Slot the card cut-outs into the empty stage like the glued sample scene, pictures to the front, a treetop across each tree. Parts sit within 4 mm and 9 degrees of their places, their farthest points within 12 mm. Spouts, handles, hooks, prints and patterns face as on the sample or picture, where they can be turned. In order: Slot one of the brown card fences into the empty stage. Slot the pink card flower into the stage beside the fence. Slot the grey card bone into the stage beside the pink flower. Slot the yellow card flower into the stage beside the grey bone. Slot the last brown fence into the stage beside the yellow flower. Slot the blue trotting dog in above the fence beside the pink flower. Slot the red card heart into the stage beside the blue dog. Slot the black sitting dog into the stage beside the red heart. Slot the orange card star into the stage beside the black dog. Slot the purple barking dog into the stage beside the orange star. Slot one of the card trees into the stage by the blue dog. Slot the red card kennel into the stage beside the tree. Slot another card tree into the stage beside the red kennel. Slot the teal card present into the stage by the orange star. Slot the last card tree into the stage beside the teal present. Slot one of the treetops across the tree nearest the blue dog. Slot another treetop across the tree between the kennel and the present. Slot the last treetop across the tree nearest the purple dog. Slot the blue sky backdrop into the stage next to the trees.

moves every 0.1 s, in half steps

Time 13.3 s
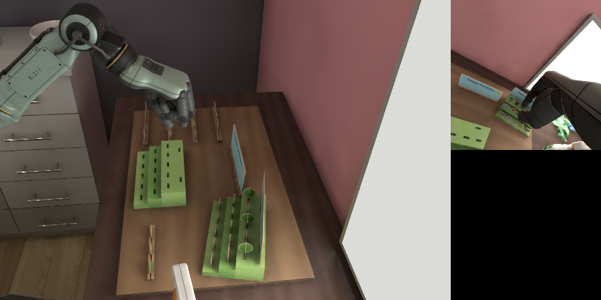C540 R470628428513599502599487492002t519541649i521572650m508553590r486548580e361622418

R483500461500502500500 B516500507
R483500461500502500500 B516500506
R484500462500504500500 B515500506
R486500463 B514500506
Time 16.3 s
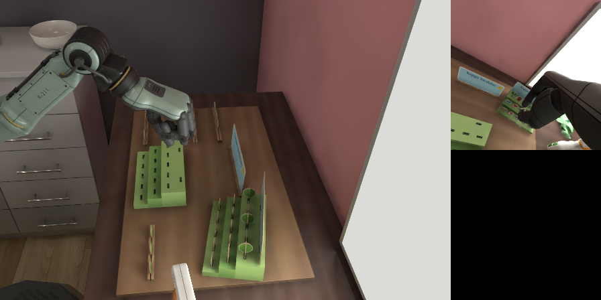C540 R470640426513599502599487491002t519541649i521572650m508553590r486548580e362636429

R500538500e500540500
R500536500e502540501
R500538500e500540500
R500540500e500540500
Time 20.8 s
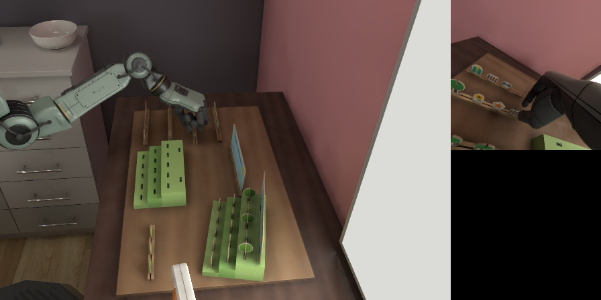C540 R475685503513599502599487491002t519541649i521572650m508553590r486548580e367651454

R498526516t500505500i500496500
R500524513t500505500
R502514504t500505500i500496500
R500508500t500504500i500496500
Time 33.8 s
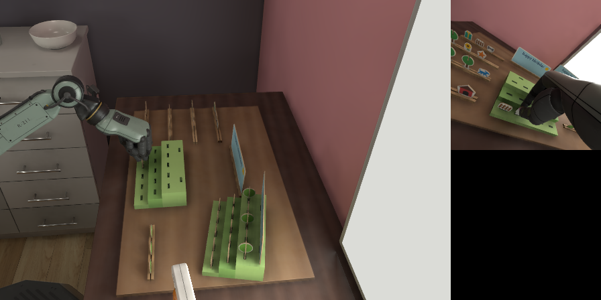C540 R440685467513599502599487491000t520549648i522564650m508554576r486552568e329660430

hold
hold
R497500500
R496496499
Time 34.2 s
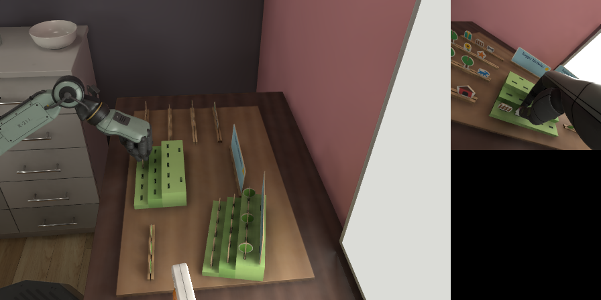C540 R440685467513599502599487491000t519549648i522564650m508554576r486552568e329660430

hold
R500498500
hold
Rt503510497
hold
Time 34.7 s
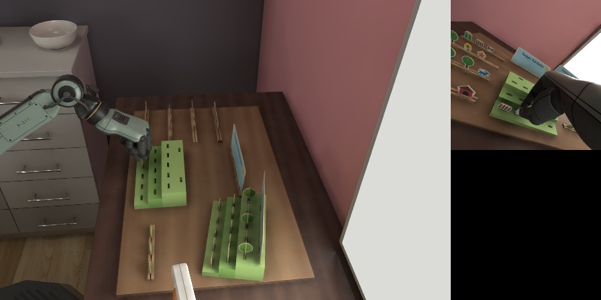C540 R440685467513599502599487491000t520549648i522564650m508554576r486552568e329660429

R503504500
R503506500
R503504500
hold
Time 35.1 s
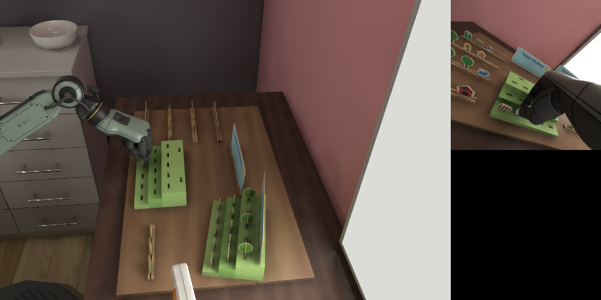C540 R440685467514599502599487491000t520549648i522564650m508554576r486552568e329660430

hold
hold
R497500500
R494496501
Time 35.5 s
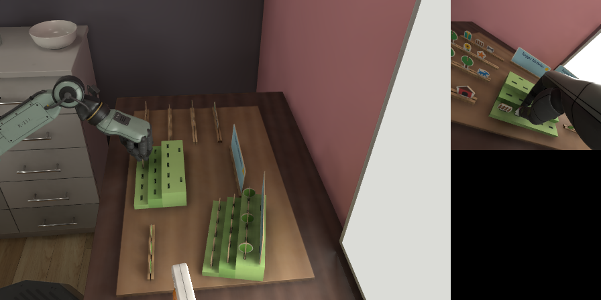C540 R440685467513599502599487491000t520549648i522564650m508554576r486552568e329660430

hold
hold
R500498500
hold
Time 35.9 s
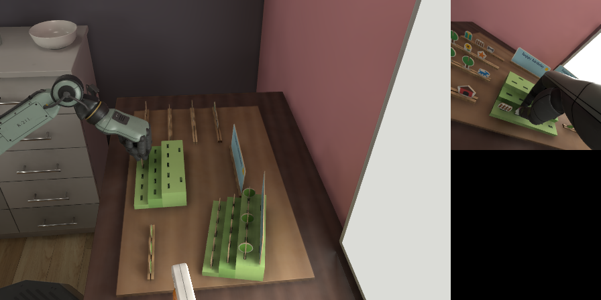C540 R440685467513599502599487491000t520549648i522564650m508554576r486552568e329660429

hold
hold
R498500499500496500500
R498500499500492500500
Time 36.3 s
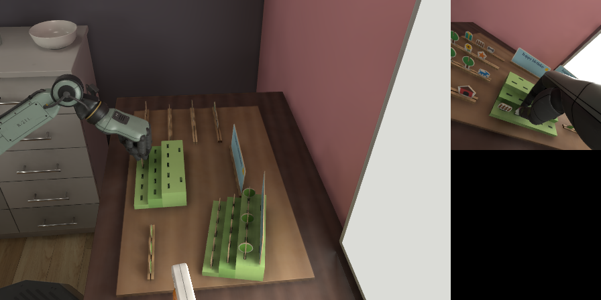C540 R440685467513599502599487492000t520549648i522564650m508554576r486552568e328660429

R500500500500494500500
R501500498
hold
Rt501510496
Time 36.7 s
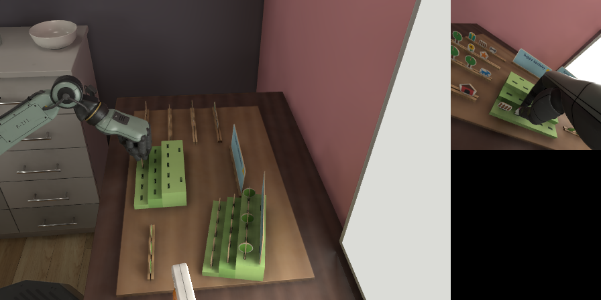C540 R440685467513599502599487495000t520549648i522564650m508554576r486552568e328660429

hold
R500504500
R503508500
hold
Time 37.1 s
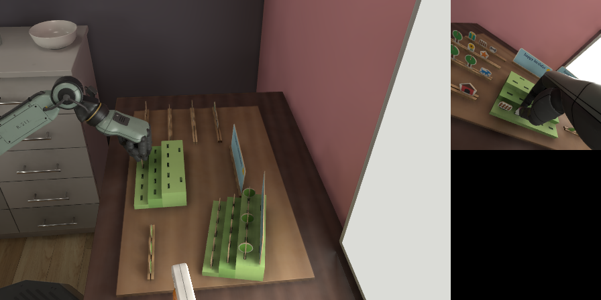C540 R440685467513599502599487495000t520549648i522564650m508554576r486552568e328660429

hold
hold
R497500500
R497496500
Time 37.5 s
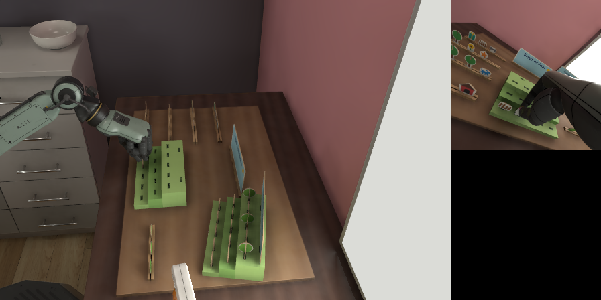C540 R440685467513599502599487495000t520549648i522564650m508554576r486552568e328660429

hold
hold
hold
R503504500
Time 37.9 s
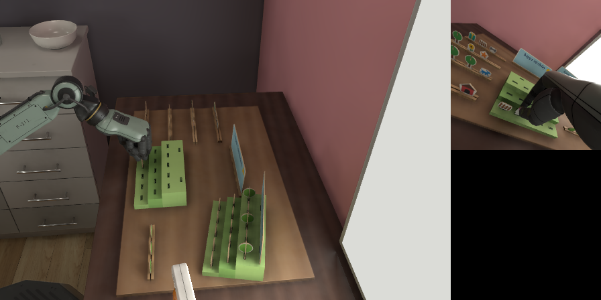C540 R440685467513599502599487495000t520548648i522564650m508554576r486552568e328660429

R504506501
R503504500
hold
R500500500
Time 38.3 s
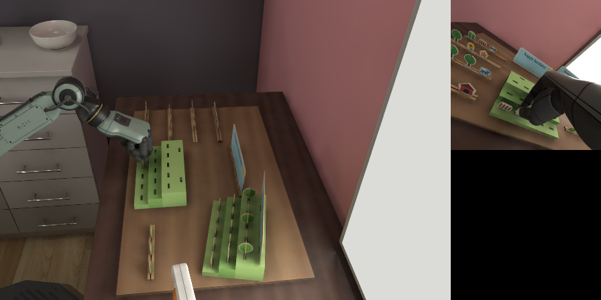C540 R440686467513599502599487495000t520548648i522564650m508554576r486552568e328660429

hold
hold
R499506502
R497512500
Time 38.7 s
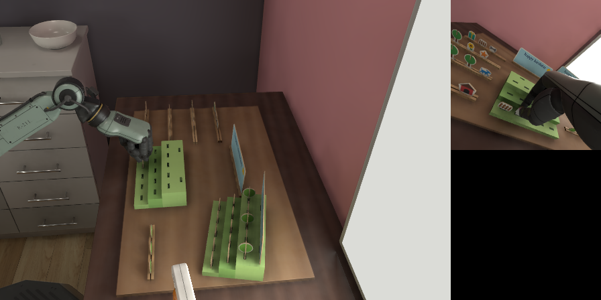C540 R440686467513599502599487495000t520548648i522564650m508554576r486552568e328660429

R498510499
hold
hold
Rt501508498i501492497
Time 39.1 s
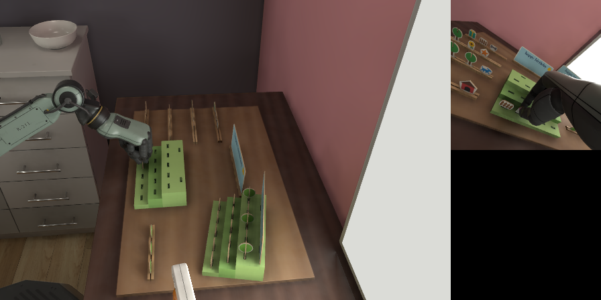C540 R440688467513599502599487495000t520548648i522564650m508554576r486552568e327660429

R500502500t500503499i500497499
Rt500499500i500501500
hold
Rt500499500i500501500
